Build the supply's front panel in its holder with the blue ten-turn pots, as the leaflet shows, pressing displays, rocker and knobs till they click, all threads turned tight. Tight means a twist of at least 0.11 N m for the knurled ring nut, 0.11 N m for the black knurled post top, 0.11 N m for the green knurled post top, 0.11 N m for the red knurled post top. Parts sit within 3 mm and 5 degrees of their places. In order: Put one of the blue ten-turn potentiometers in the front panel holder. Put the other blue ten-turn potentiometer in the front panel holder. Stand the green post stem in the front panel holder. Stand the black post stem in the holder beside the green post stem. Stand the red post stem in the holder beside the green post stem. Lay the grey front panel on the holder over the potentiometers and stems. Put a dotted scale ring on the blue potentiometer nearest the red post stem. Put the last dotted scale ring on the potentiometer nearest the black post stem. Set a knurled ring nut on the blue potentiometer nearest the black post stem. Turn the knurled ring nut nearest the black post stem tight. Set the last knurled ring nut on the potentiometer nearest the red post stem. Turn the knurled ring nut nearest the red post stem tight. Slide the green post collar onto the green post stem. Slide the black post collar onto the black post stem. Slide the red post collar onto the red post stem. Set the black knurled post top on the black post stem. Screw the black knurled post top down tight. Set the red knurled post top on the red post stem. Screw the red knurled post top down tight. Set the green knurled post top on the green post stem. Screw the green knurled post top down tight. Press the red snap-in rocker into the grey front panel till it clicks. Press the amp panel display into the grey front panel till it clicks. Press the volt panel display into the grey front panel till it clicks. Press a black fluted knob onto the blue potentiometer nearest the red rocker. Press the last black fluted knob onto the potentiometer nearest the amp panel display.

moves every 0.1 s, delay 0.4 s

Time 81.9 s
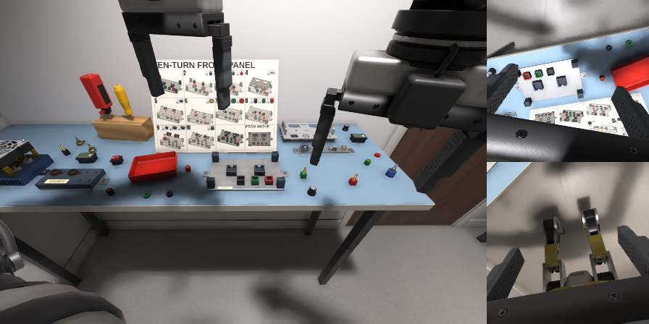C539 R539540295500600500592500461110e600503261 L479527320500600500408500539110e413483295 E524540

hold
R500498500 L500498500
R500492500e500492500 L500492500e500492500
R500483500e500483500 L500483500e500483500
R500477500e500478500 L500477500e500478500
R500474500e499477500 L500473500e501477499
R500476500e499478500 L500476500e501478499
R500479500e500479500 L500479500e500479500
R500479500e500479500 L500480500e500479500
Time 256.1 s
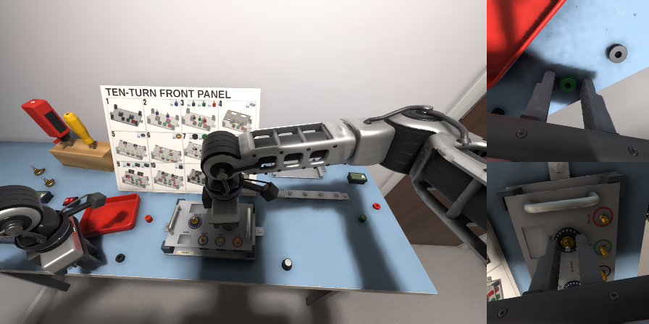C545 R492601303500600500507500400020e564543307 L414617285500600499568500427015e371532235 E500546

R557485495
R560494494
R560499494
R560501494499500500503
R561501494
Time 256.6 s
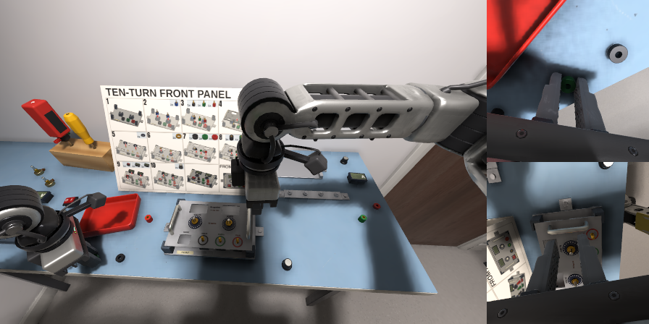C545 R516583302500600500507500400024e585533303 L414617285500600499568500427016e371532235 E500546

R561501494
R560501494500500499500
R560501495
R559503495
R555506495500500499503
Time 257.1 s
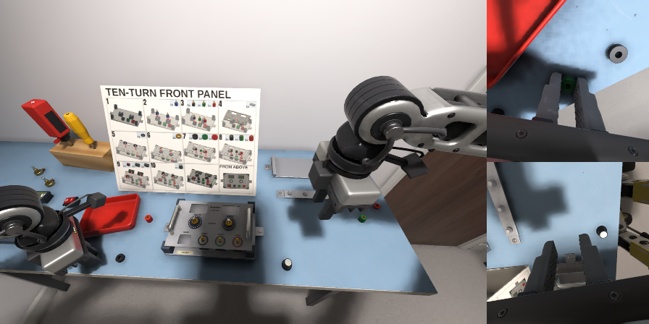C545 R545583299499600500507500400027e615533280 L413617285500600500568500427017e371532235 E500546

R542511496
R526513497
R512509499 L500500500
hold
hold
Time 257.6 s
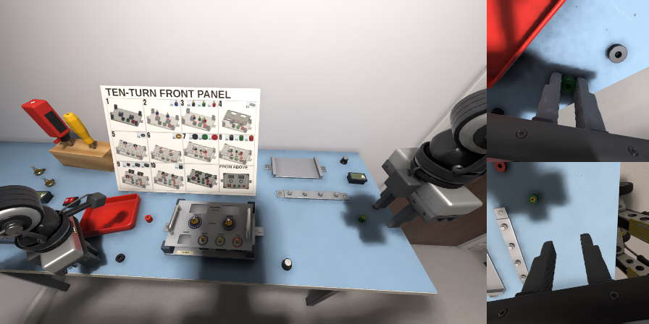C545 R576586297500600500507500400030e630531250 L413617285500600500568500427016e371532235 E500546

hold
hold
L500485500
L502468501
L511454504
L521449508500500500500
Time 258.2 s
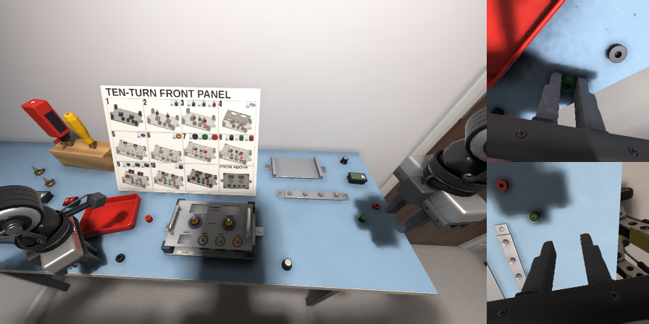C545 R578588297500600500507500400030e630531247 L414617285500600499568500427016e371532235 E500546

L536458515
L550473521
L558487523e518488577
L561496522e529487578
L564500515
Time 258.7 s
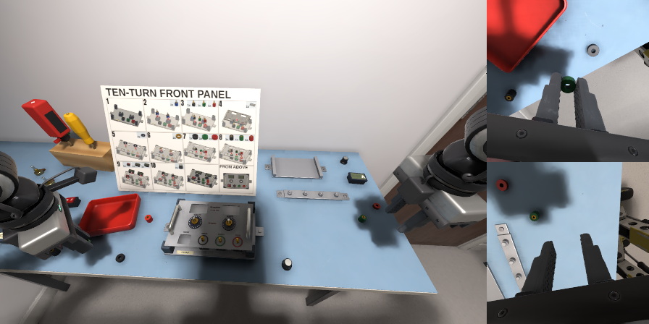C545 R578588297500600500507500400030e630531247 L422595289500600500569500427016e371531239 E500546

L565500507
L565500498
L564502491
L562507488e557502544
Re500497500 L556515487e557506535
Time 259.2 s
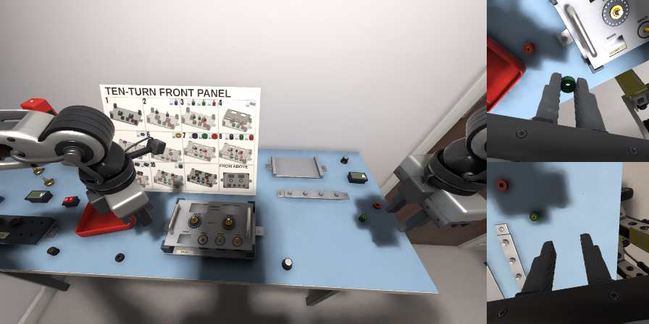C545 R578587297500600500507500400030e630531247 L456591298499600500568500427017e387525279 E500546

L538522491
L519525495
L506517498
L501506500
hold
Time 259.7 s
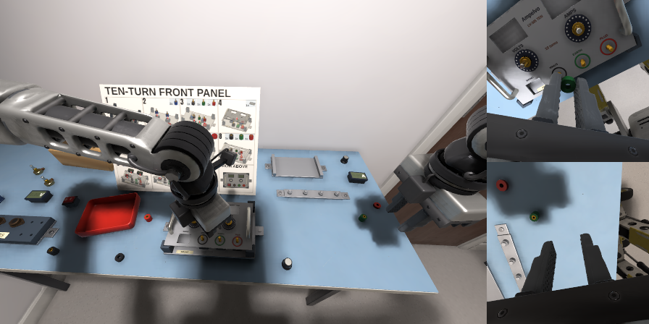C545 R578588297500600500507500400030e630531247 L486599293499600499568500427016e415528301 E500546

L500500500
hold
L500501500
L500502499
L501504499
L501505500
L500505500
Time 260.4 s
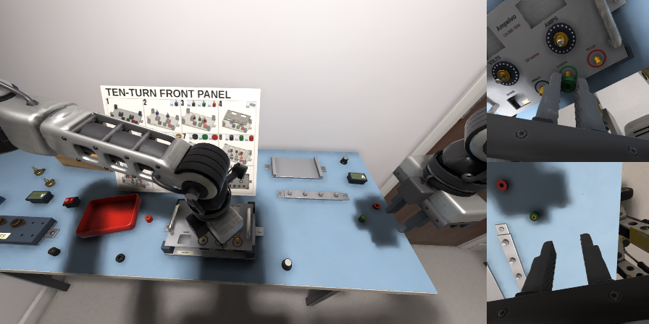C545 R578588297500600500507500400030e630531247 L487602293500600500568500427016e417531302 E500546

L499505500
L499506500
L500506500
L500506500
L500505500
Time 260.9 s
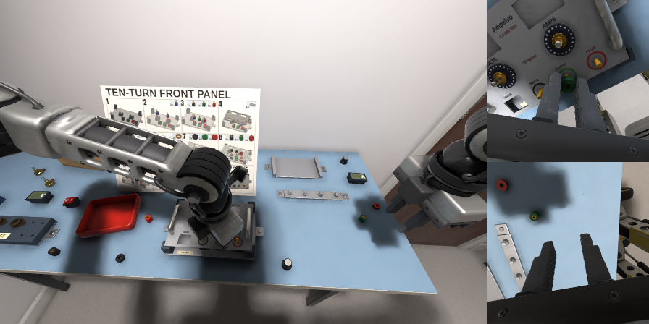C545 R578588297500600500507500400030e630531247 L487605293500600500568500427016e417533302 E500546

L500505500
L500505500
hold
hold
L500500500
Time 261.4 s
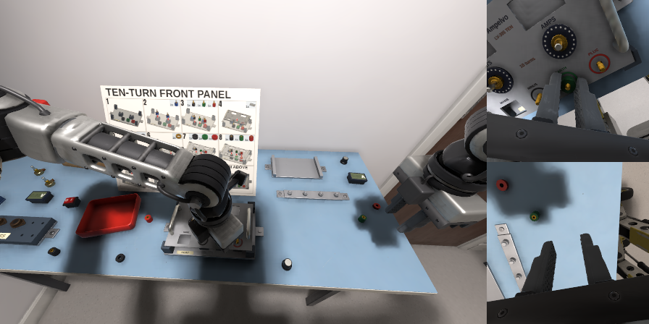C545 R578588297500600500507500400030e630531247 L487608293500600500568500427016e418535302 E500546

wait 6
L500500500500500501510
L500500500500500501506
hold
hold
hold
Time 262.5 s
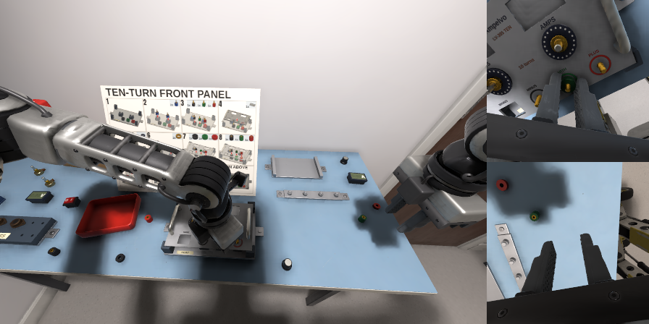C545 R578588297500600500507500400030e630531247 L487608293500600500568500427018e418535302 E500546

hold
L500493500
L499480501
L487471504
L468471510
L452479514
L443490514
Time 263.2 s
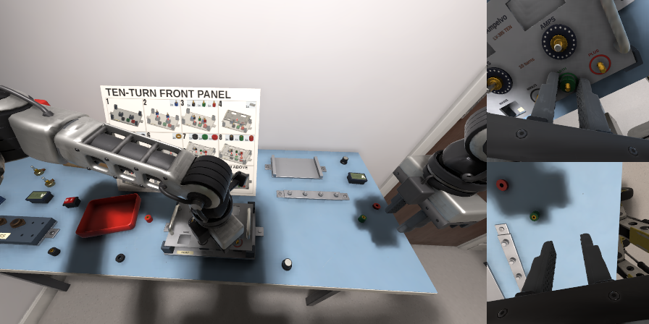C545 R578588297500600500507500400030e630531247 L487606292499600500568500427022e417533302 E500546

L440497508500500500508
L439500498e449498447
L440501487
L443502478
L448511475
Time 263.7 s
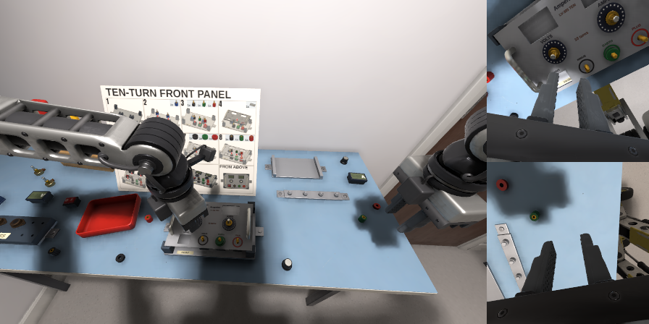C545 R578588297500600500507500400030e630531247 L462595298500600500568500427031e392527285 E500546

L456525478
L469533484
L484531491
L494522497
L498510500
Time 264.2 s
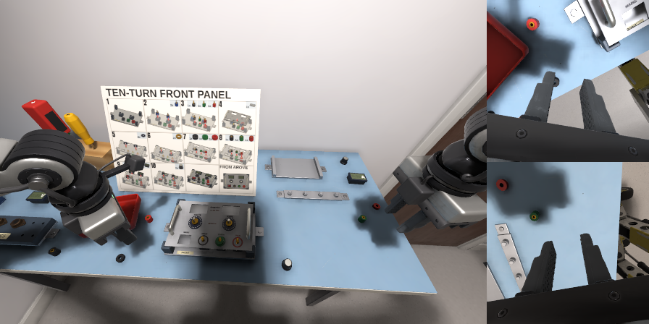C545 R578588297500600500507500400030e630531247 L433600288500600500568500427030e373531250 E500546

hold
L500500500
hold
L501505500
L501513501
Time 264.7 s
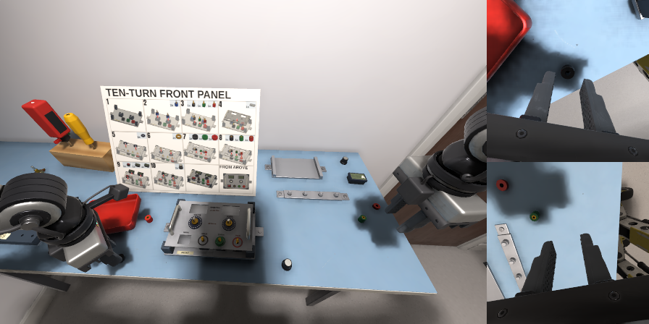C545 R578588297500600500507500400030e630531247 L428610286500600500568500427030e372533246 E500546

L500517501
L500516501
L500511500
L500505499
L500501500500500500469
hold
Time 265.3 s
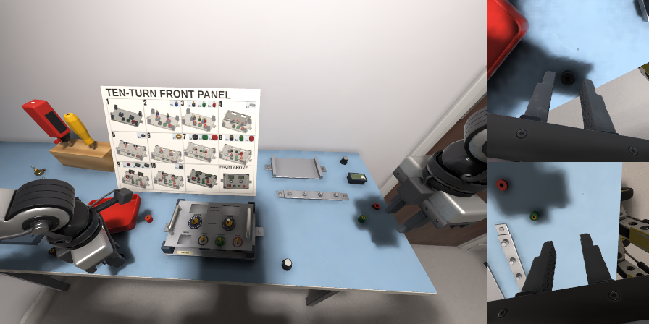C545 R578588297500600500507500400030e630531247 L429615286499600500568500427030e373534249 E500546

hold
hold
hold
hold
R507500510500501500500 L500487500
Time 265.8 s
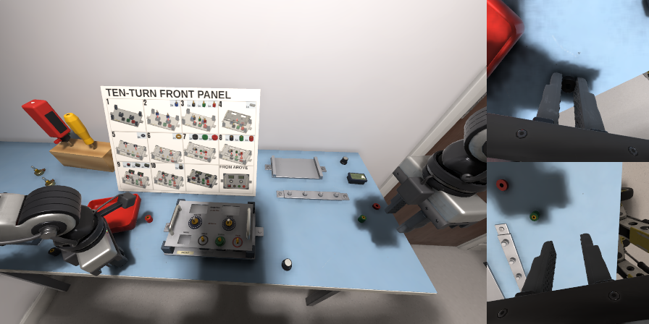C545 R578588297500600500507500400030e630531247 L429618286499600500568500427016e373534250 E500546

R515502521500503500500 L501472500
R522515532500504500500 L506458503
R527529539500504500500 L512451508
R529538541500504500500 L525457516
R527540538500504500500 L538470523e517483553
R519535528500503500500 L548484526500501500500
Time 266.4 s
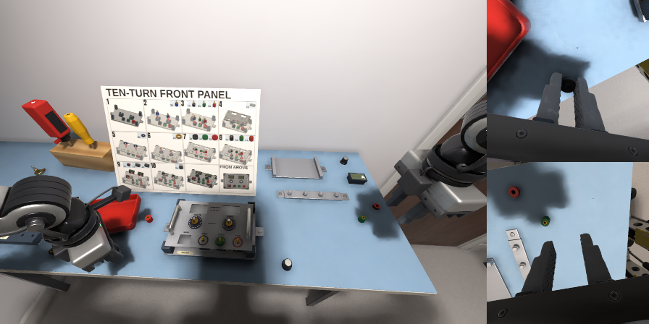C545 R585592307500600500503500400030e630532250 L430604287500600500569501427016e372532247 E500546

R512528517500502500500 L553494523
R505515507 L558500510
R501505502 L559502498500500499500
L555508488e546502544
L547516485e543507535
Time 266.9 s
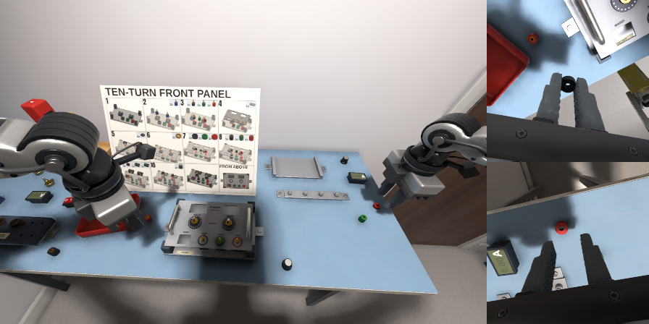C545 R595609322500600499497499400030e626537260 L450592298499600500568501427016e383525274 E500546

Re500497500 L530522489e531512521
L514524494
R500500500 L504516498
hold
hold
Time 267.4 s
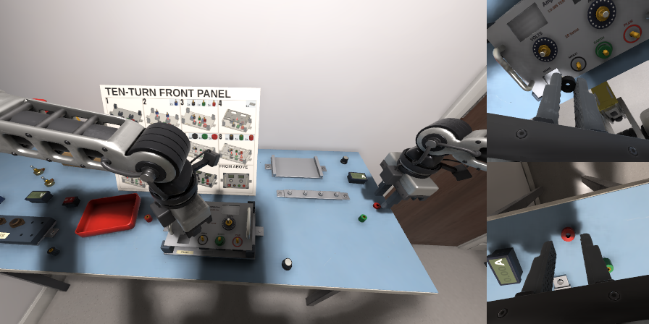C545 R595610323500600499497499400030e626537260 L476598294499600500568501426016e406528296 E500546

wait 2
L499501500
L499502500
L499503499
L499504500
L500505500
